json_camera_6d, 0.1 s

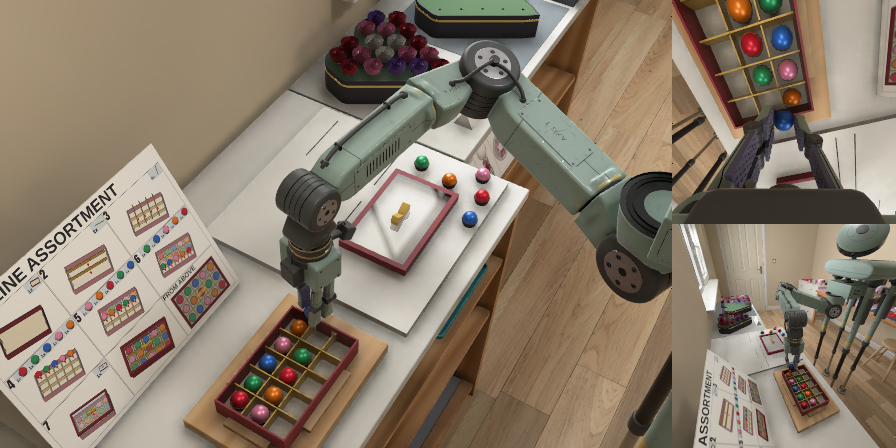R -38 129 1334, 0 66 75, -68 -55 48, 26. Base. Camera 1183, 0 -66 -75
{"arm": {"position": [-0.038, 0.129, 1.334], "rotation": [-0.729, 0.514, -0.452, -0.684, -0.548, 0.481], "gripper": 0.026}, "base": [0.000, 0.000, 0.000]}

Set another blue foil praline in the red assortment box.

{"arm": {"position": [-0.031, 0.152, 1.331], "rotation": [-0.729, 0.513, -0.453, -0.684, -0.544, 0.485], "gripper": 0.023}, "base": [0.000, 0.000, 0.000]}
